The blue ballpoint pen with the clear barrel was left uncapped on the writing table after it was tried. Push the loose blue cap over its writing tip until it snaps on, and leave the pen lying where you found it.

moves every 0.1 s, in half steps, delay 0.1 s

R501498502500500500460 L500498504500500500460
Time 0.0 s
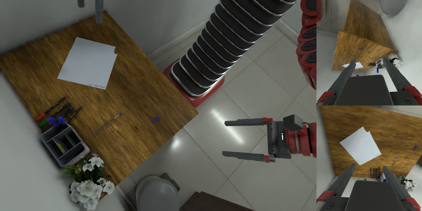C568 R464597359488597477570492429080e517546390 L569608268436576513475495403080e630572303

R505500496502490504460 L492498501493504499460
R509506485501476508461e509506490 L481504502486514497460e477502501
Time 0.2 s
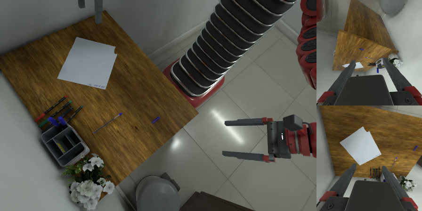C568 R464597359488597477570492429067e517546390 L569609268436576513475495403080e630572303

R516516471505454515500e514522487 L464510503472526497462e458502503
R520524456507434521500e514536487 L449516503463536495500e437506510
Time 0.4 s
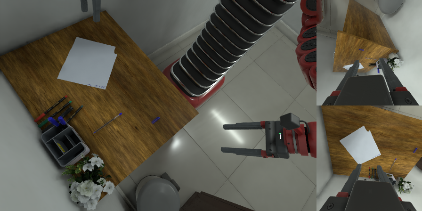C568 R465599356487596477578495437035e518547389 L567609268438577512469489405044e627572303

R523528448509420526500e512548488 L437518506454544494500e425504518
R525530443513414529500e510554489 L433518507451548493500e418506523
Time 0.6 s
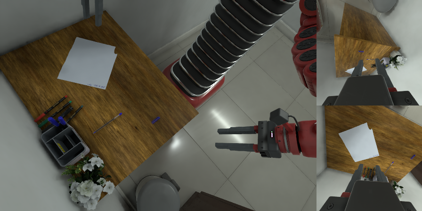C568 R467600353485596476586501450035e519549389 L563611268439579510461482410035e624572303

R527530442513412529500e498560496 L433518512450550491500e416508528
R529530441514412531500e491566500 L437520515452550490500e417508530
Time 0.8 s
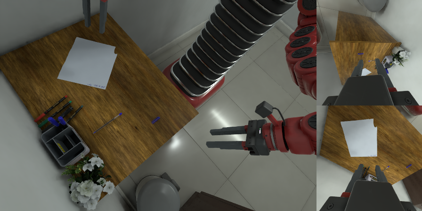C568 R469603348483596476596510472035e520553388 L558612268442581507449471419035e618573305

R531532441513410529500 L436520519452550490500e415510535
R529534441515410529500 L439518520454552490500e413514536
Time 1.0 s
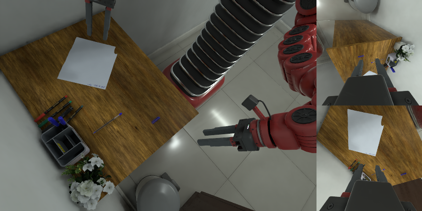C568 R471605343480595476598520498035e519558388 L552614269445584504437462432035e611573307

R529534441515412529500e507544477 L441518524454552490500e409518542
R529530441515412530500e523532468 L443518525455554487500e410520544
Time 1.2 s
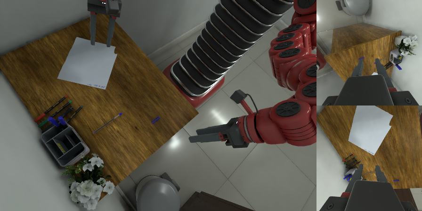C568 R473608338479594475593527524035e519563388 L547616271448585501427456447035e604574311

R529530441518414531500e534526463 L447518528455554487500e416520548
R529530441519414533500e537524460 L451516532456554484500e420516552
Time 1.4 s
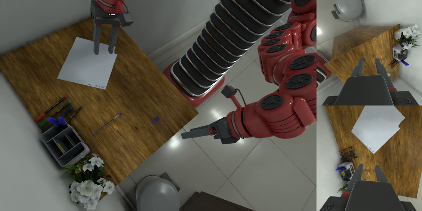C568 R476611333478594474582533547035e520566385 L543617272451587498419453465035e597576314

R529530441519414533500e541522458 L454518535458554484500e426514556
R529530441521414532500e542518457 L456518539460554483500
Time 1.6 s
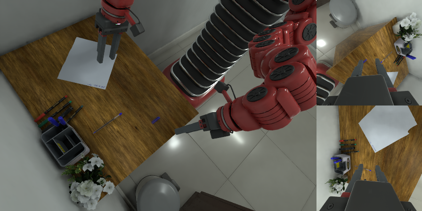C568 R478613328475593473565536567035e523568382 L539619275454588495413453484035e591577318

R529528441522414534500e540520456 L459518542459556481500
R528528440522414534500e535524461 L466518543461556480500
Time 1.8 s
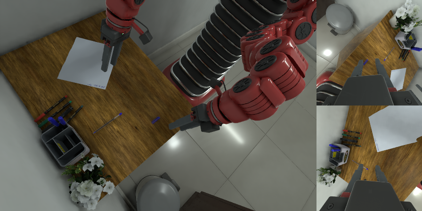C568 R480616323474592472543537582035e526569379 L535621278457590492410457503035e585578323

R529530441524414535500 L470516546463556479500
R527530442524416535500 L475516548464556477500
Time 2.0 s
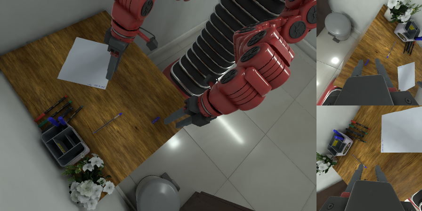C568 R482619318472592472518534592035e530571376 L532622281460591489410463522035e580579328

R528528440524416535500 L479516551465556476500
R529530441526416534500 L484518553467556475500
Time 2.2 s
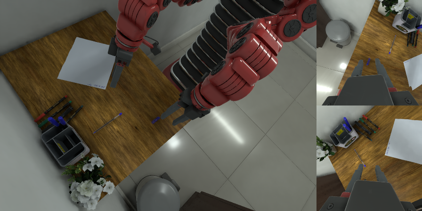C568 R484621313470591471492528596035e532573372 L530624285464592485413472540035e576580334

R528528444525422533500 L488516553470554476500
R526524449523430532500 L493514549474548476500
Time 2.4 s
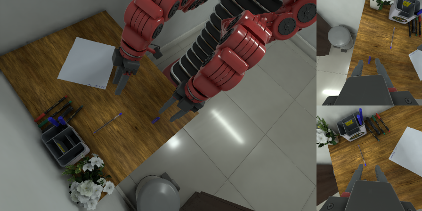C568 R487625307468590471462516591035e536576367 L528626290468593482421485559035e570581343

R521516458518442527500 L496510541479540481500e471516550
R515512469513456520500 L500508530484530483500
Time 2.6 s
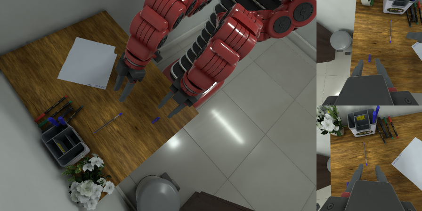C568 R489627304466589470449509585035e537576366 L528627293471594480426491567035e569581346

R510506478508470514500 L500504520489520490500
hold
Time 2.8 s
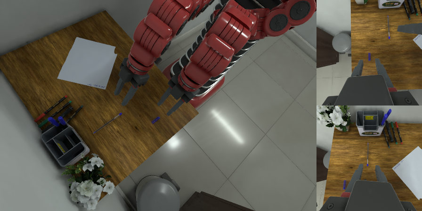C568 R490628301465589469438503578035e539577364 L528628295473594478432498573035e567582350

L501498506
hold
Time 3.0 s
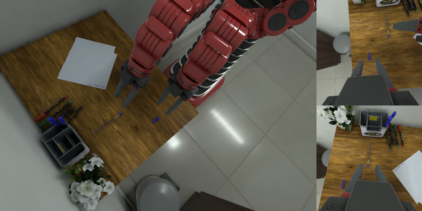C568 R490628300465588469435500576035e540577363 L527628296474594478434500575035e566583351

R502498504500500500500
hold
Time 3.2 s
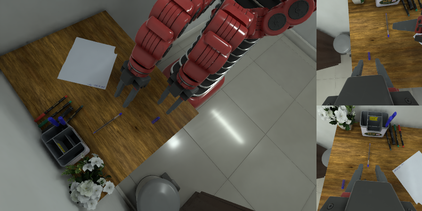C568 R490628300464588469434500576035e540577363 L527628296474594477434500575035e566583352

hold
R501498502
R502496504 L503496501
L503494503
hold
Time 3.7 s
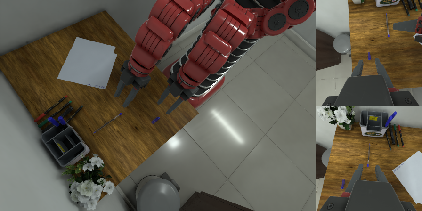C568 R490628300465588469434500576035e540578363 L527628296474594477434500575035e566583352

hold
hold
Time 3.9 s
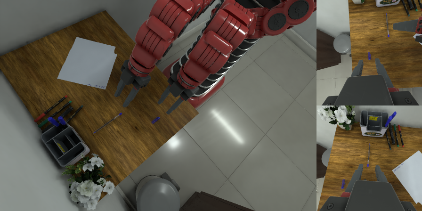C568 R490628301465588469435500576035e540578364 L528627296474594477434500575035e566583352

hold
R501502502 L501502502
R501514502e500514496 L501516502e499518494
R501534502e500532496 L501534502e499538494
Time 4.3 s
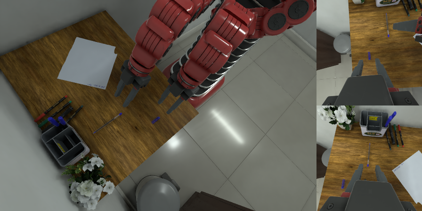C568 R490628300465588469435500576035e540578364 L528628296474594477434500575035e566583352

R501552502e501550497 L501552502e500556496
R501564502e499560498 L501564502e500564496
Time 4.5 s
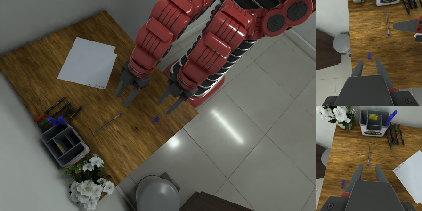C568 R491630301465588469435500576035e540580363 L528630296474594477434500575035e566585352

R501562502e499558498 L501562502e501562497
R502554504e499552498 L501552502e500554496
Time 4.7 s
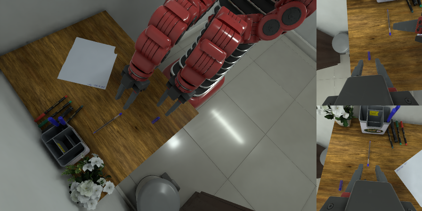C568 R490636300465588469434500576035e540585364 L528635296474594477434500575035e566590352

R501544502e499544498 L501544502e500546496
R501542502e501542497 L499540503e500544496
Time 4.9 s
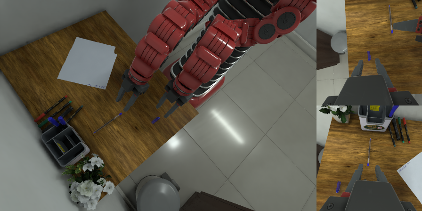C568 R490641300465588469435500576035e540590364 L528640296474594477434500575035e566595352

R501534502e500540496 L501534502e498542495
L501520502
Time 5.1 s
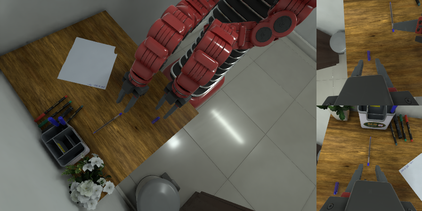C568 R490644300465588469435500576035e540593364 L528644296474594478434500575035e566599352

R501506502
hold
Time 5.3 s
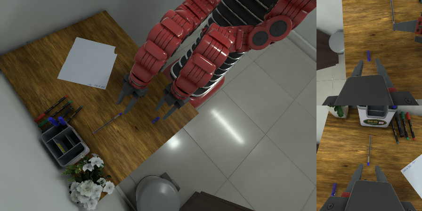C568 R490647301465588469434500576035e540597364 L528647296474594477434500575035e566602352

hold
hold
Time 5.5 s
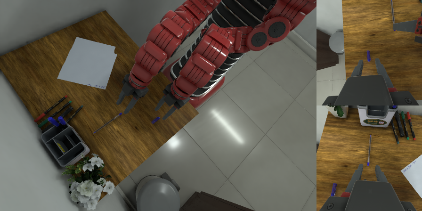C568 R491647301465588469434500576035e540597364 L528647296474594477434500575035e566602352

hold
R498500501 L500500500
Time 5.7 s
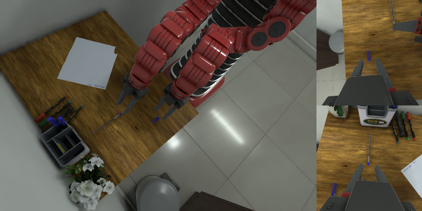C568 R491647301465588469435500576035e540597363 L528647296474594477434500575035e566602352

R492506492 L499510498
R482516484 L496522495
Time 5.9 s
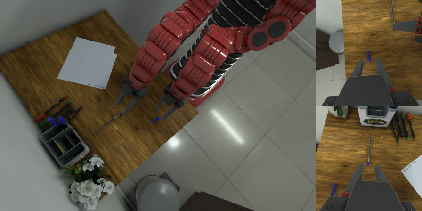C568 R490648300465588469435500576035e540597363 L527647296474594477434500575035e566602351

R475528474 L494536492
R470540467500500500500e479452461 L491546489500502500500
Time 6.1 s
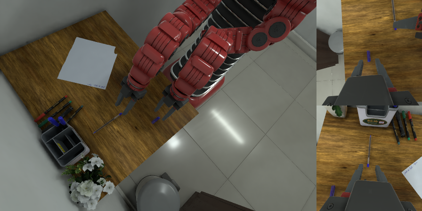C568 R489649299465588469435500576035e540595362 L527649296474594477434500575035e566603351

R474542470e470450467 L491546489
R478536479e462458477 L492540492
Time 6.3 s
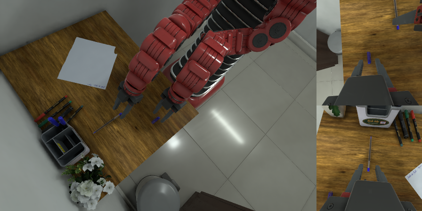C568 R486653296465589470435500576035e539592359 L526653294474594478434500575035e567605350

R485522487e464472494 L494526496500500500500
R491514495e467488504 L497516497
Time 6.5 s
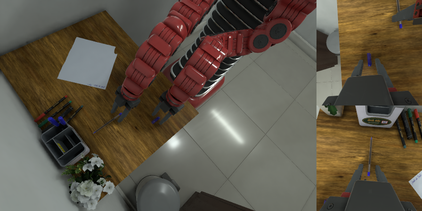C568 R484657294465589471435499576035e537588356 L526657294474594478435500576035e568607349

R495504498498498501500
R501502502
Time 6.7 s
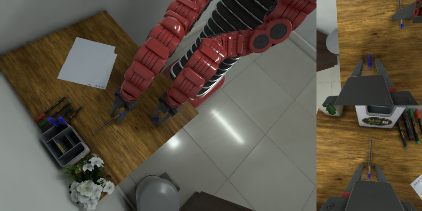C568 R484658293464589470435499576035e534587356 L525658293475594478434500575035e568608348

hold
hold
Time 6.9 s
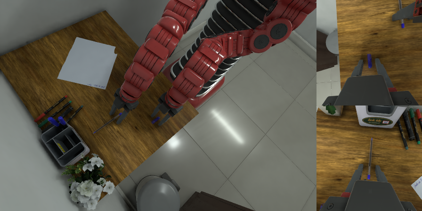C568 R483658293464588470434499576035e533586356 L525658293474594478434500575035e568608348

hold
hold
hold
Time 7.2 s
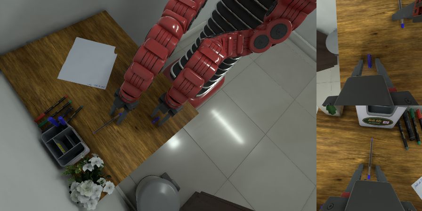C568 R483658293465588469434500575035e532586356 L525658293474594478435500576035e568608348

R503496507e503518503
Re506522504 L501498502
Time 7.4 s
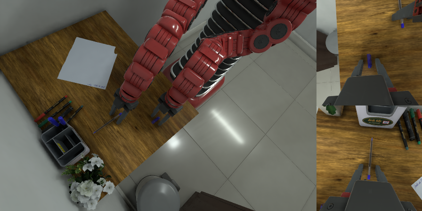C568 R483658293465588469434500575035e532586356 L525658293474594478435500576035e568608348

R503496507
hold
